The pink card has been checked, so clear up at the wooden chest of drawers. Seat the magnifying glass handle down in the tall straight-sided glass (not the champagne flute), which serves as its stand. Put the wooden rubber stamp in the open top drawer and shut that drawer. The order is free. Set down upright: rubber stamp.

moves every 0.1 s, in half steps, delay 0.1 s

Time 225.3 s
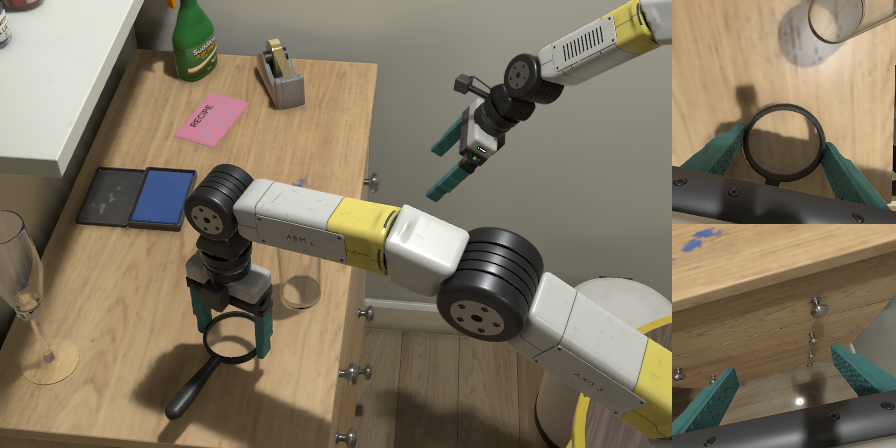C546 R541789554447584508514500599110e634674510 L460775450498600496589500454089e543706418

hold
hold
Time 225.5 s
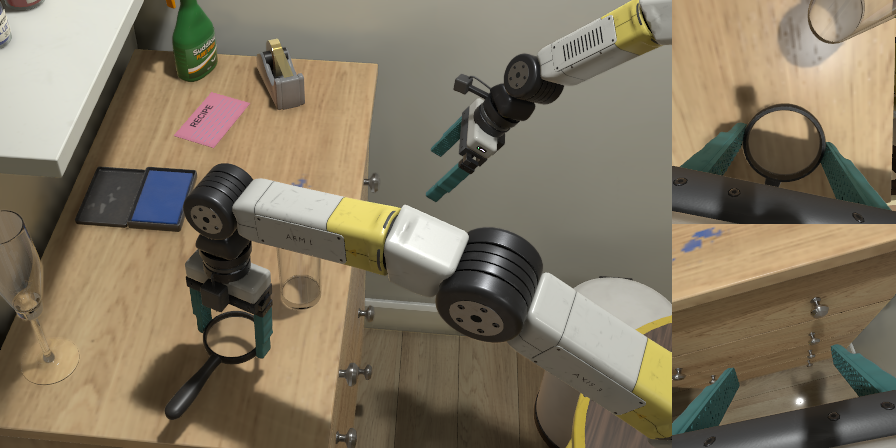C546 R541789554447584508514500599110e634674510 L460775450498600496589500454089e543706418

L512466507510498498500
L524434518521498494500
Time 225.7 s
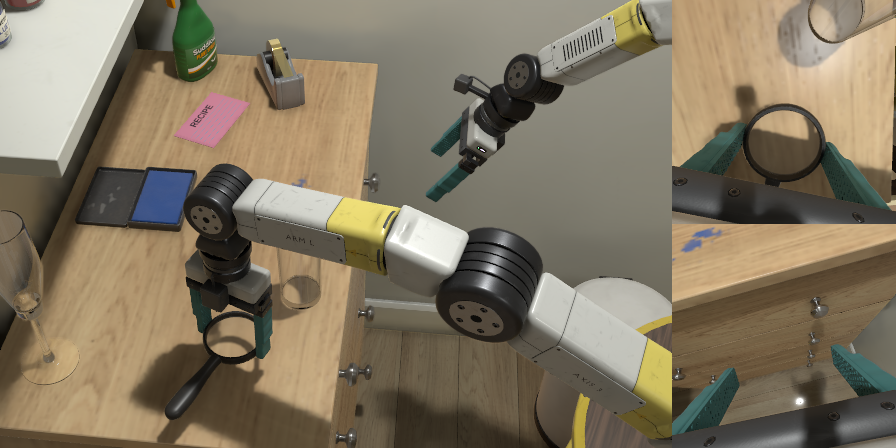C546 R541789554447584508514500599110e634674510 L460774451498600497589500454089e543706418

R503498497 L532416521535496490500
L532414524546492486500
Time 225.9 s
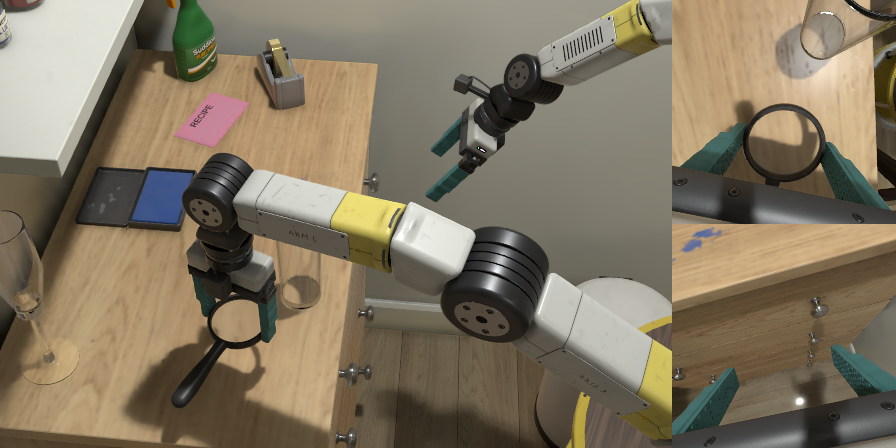C546 R541789554447584508514500599110e634674510 L463766453501600507589502455089e544703416

L532412521551492482500
L532410521552494481500
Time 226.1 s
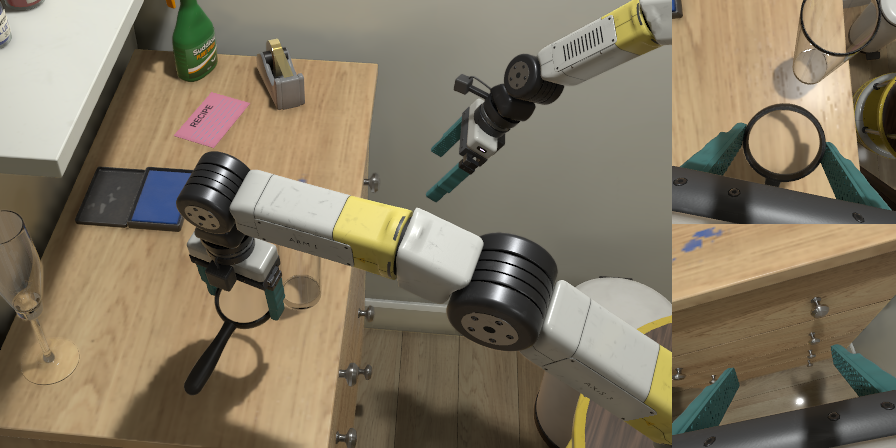C546 R541789554447584508514500599110e634674510 L466756456506597525591505459089e545699410

L535408521552494481500
L535406521552492481500
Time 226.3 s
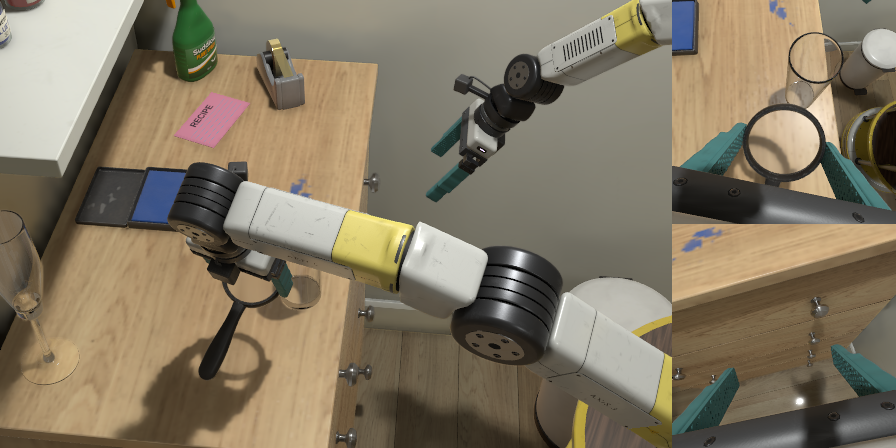C546 R541789554447584508514500599110e634674510 L469749458510592539592506461089e545697403

L535406521552494481500
L533404522552494478500
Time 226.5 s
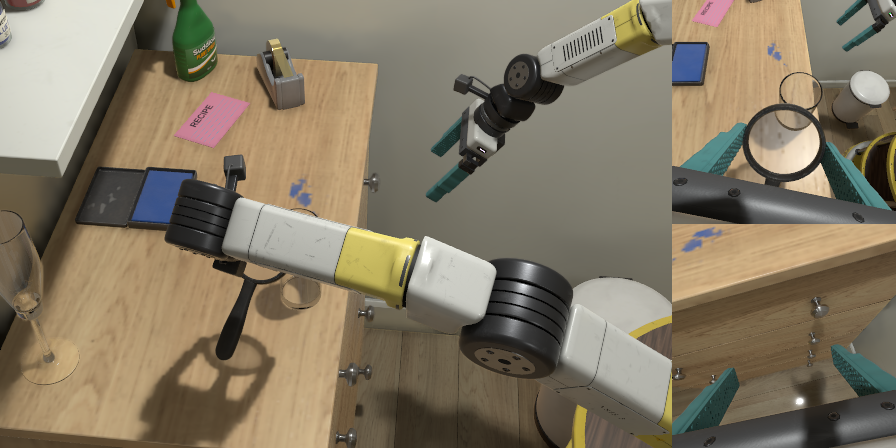C546 R541789554447584508514500599110e634674510 L473736461516578560594507466089e546694397

L534404525552494478500
L532406527552496478500
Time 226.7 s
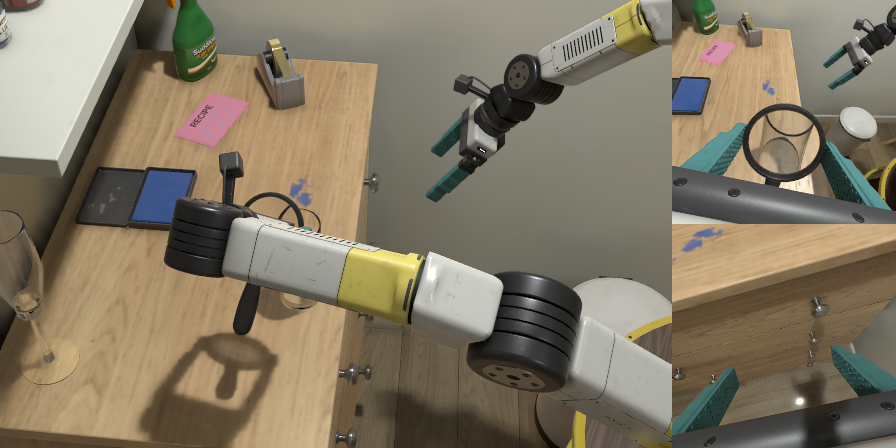C546 R541789554447584508514500599110e634674510 L477725464520564574595505470089e547693391

L533404530550498477500
L530410535550498477500
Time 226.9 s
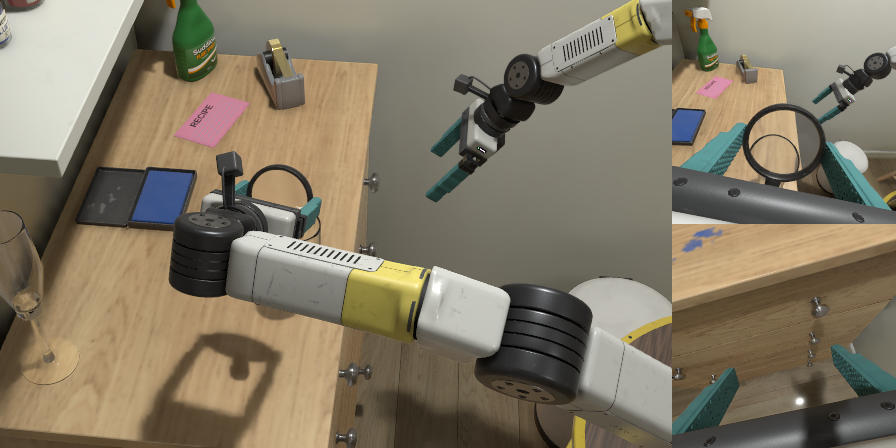C546 R541789554447584508514500599110e634674510 L480715467524546586596503472089e549691386

L526424547546498479500e498506475
L521444553541498482500
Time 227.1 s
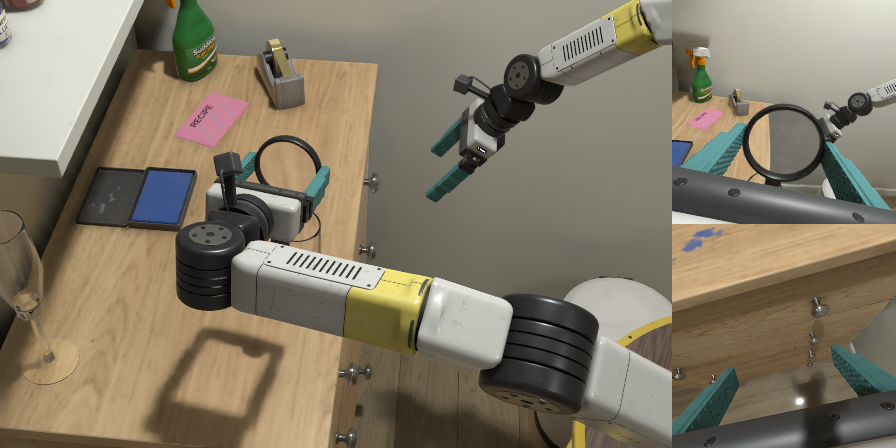C546 R541789554447584508514500599110e634674510 L483706472526527593596500473089e549691383

L511474553529500487500
L503500547515500494500
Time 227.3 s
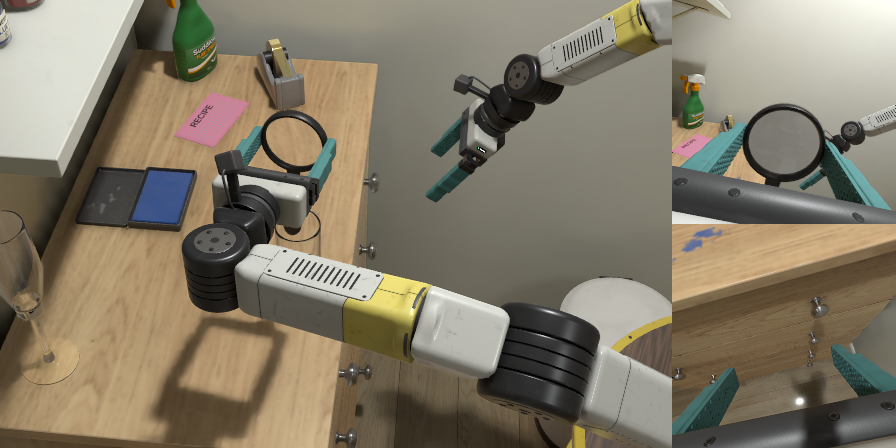C546 R541789554447584508514500599110e633674510 L485700478527512595596498473089e549691380

L501506527507500498500
L504500508
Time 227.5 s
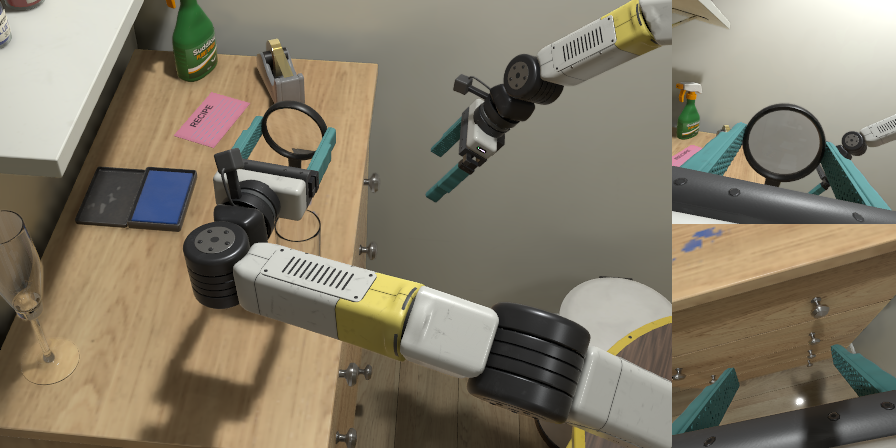C546 R541789554447584508514500599110e633674510 L484701483527508596596497473089e547693382

hold
hold
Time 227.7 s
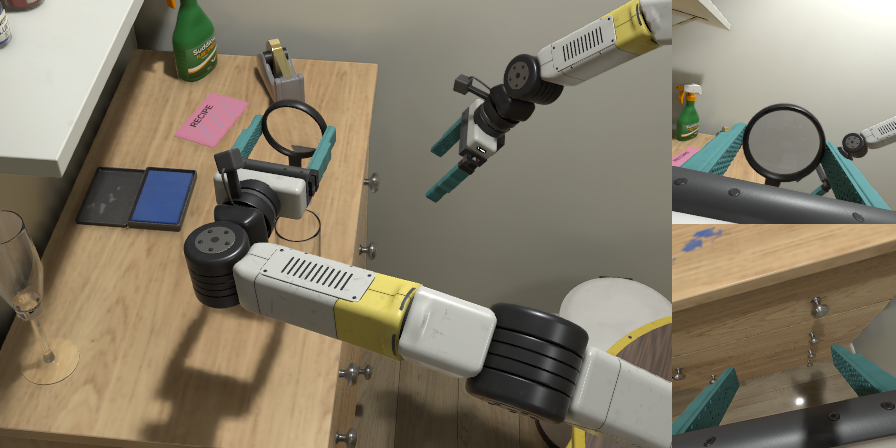C546 R541789554447584508514500599110e634674510 L484701483527507596596497473089e547694382

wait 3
L503498500
hold
L503498500
hold
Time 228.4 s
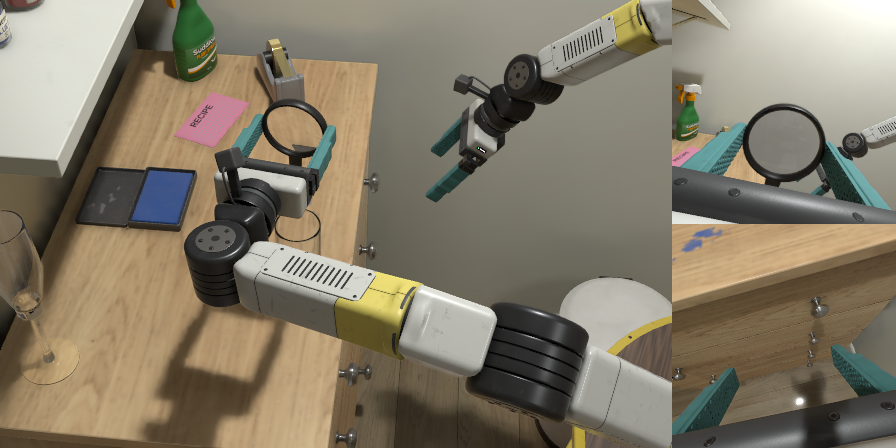C546 R541789554447584508514500599110e634674510 L484701483527507596596497473089e547694382

hold
L503522497
L503546497
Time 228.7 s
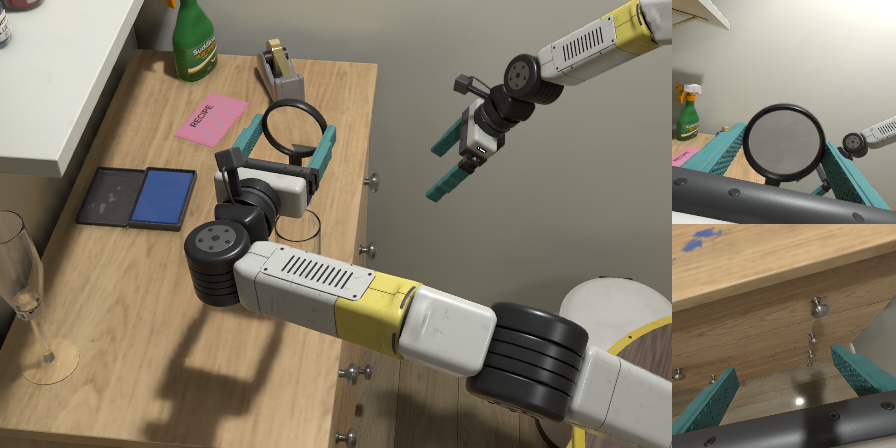C546 R541789554447584508514500599110e634674510 L484702483527507596596497473089e547694382

L501558496501500498500
L501564496501500498500
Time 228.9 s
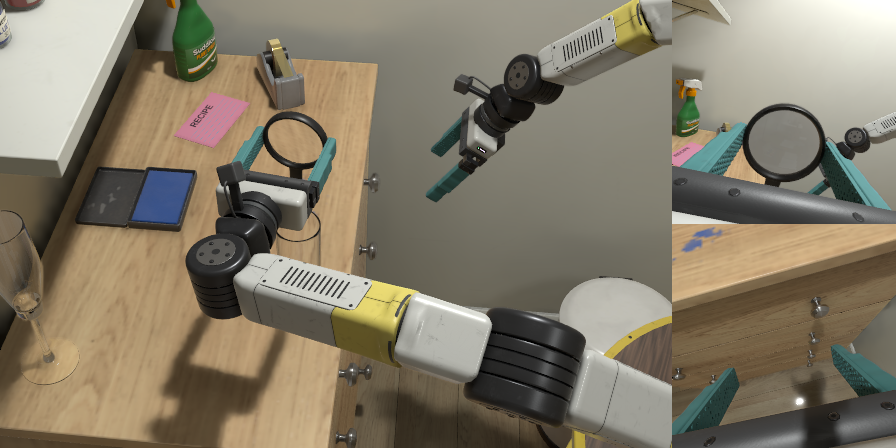C546 R541789554447584508514500599110e634674510 L484708483527507596596497473089e546695381

L502568494
L504568495503500500500
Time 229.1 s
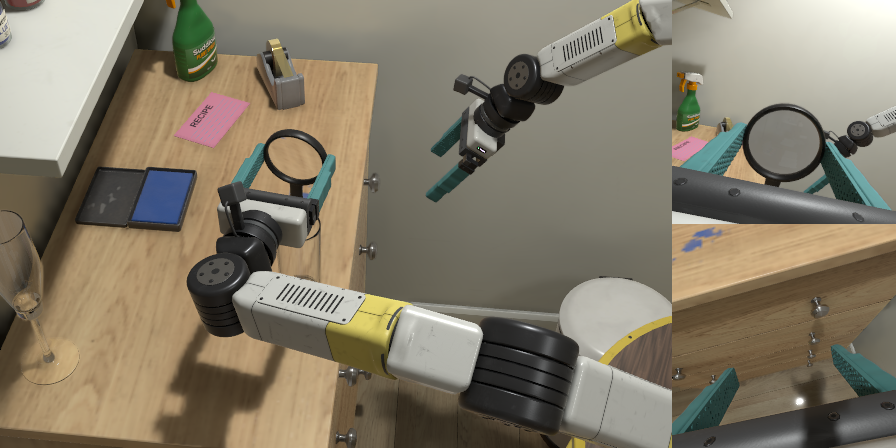C546 R541789554447584508514500599110e634674510 L484716483527506596596497473089e545697380

L503566497
L501564498
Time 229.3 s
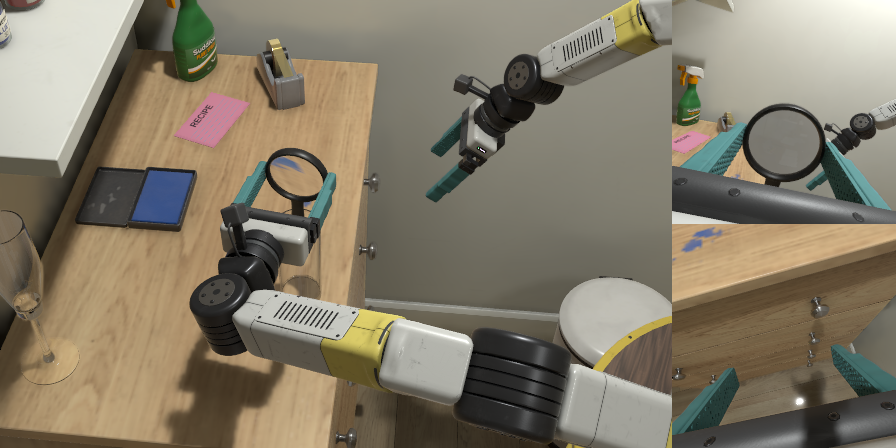C546 R541789554447584508514500599110e634674510 L484724483527505596596497473089e543699379

L501558498
L504548498
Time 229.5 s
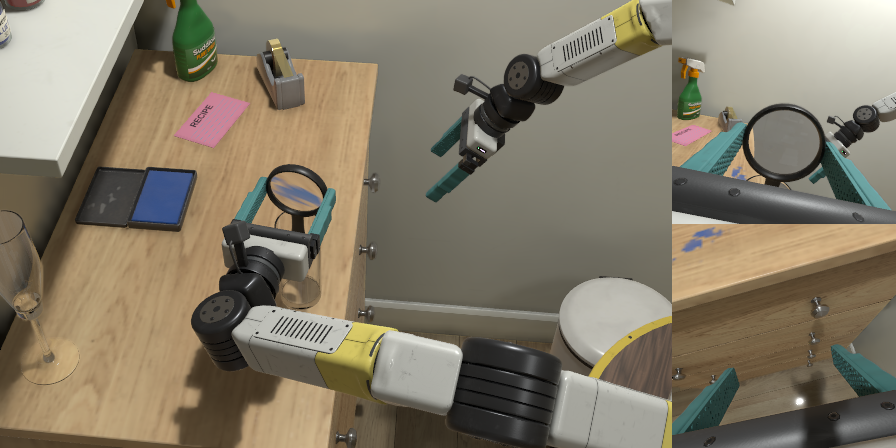C546 R541789554447584508514500599110e634674510 L484729483527505596596497473089e542702378

L504536498
L501522498
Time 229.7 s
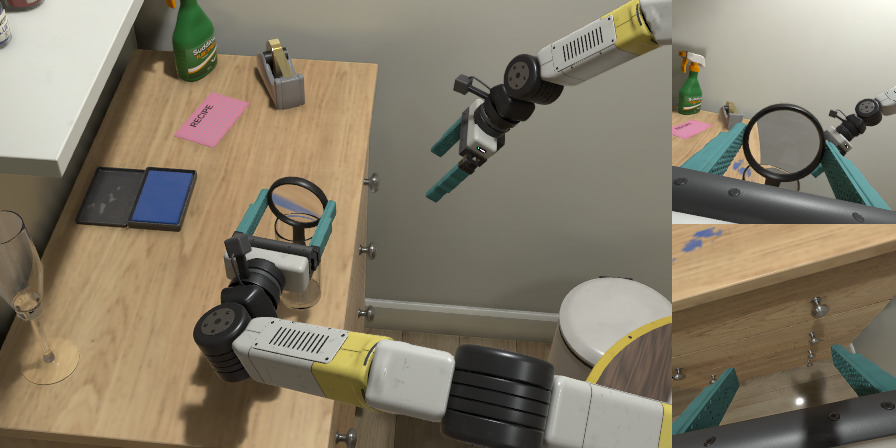C546 R541789554447584508514500599110e634674510 L484735482527505596596497473089e540704378

L501510498
L503502500
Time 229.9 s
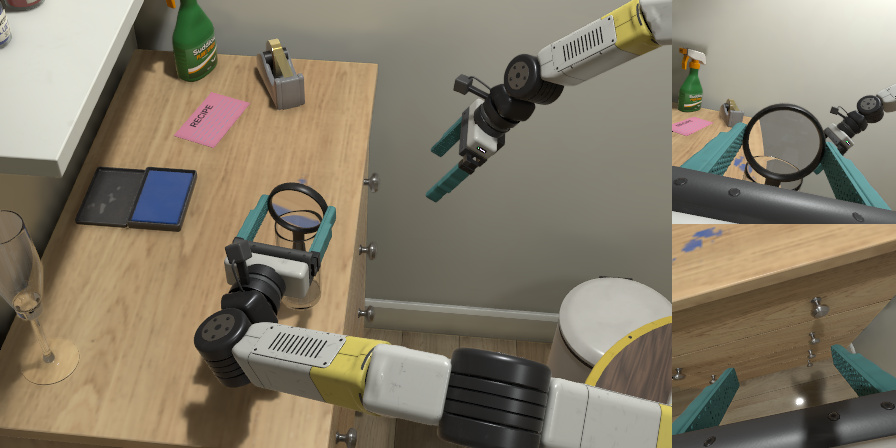C546 R541789554447584508514500599110e634674510 L484738482527505596596497473089e540705378

hold
hold
L504500498500500500521
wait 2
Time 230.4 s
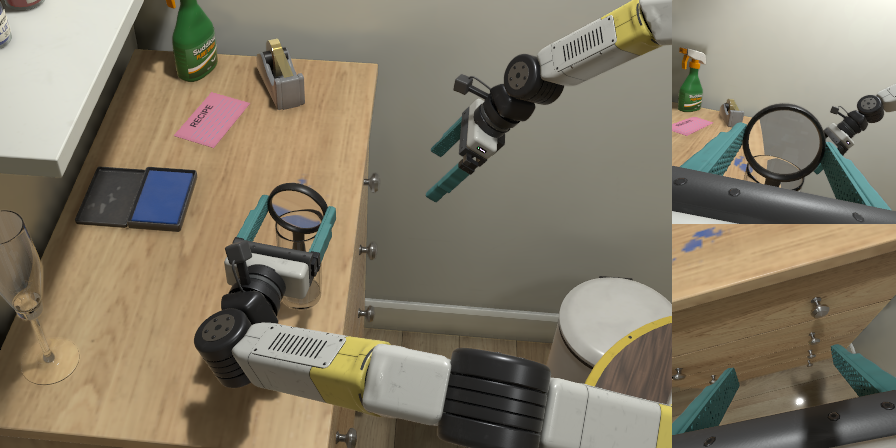C546 R541789554447584508514500599110e634674510 L484738482527505596596497473089e540705378

hold
hold
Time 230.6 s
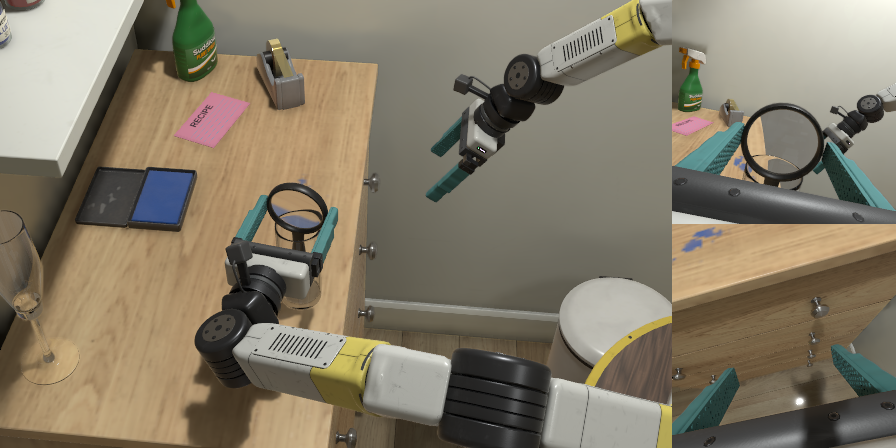C546 R541789554447584508514500599110e634674510 L484738482527505596596497473105e540705378

hold
L497498487
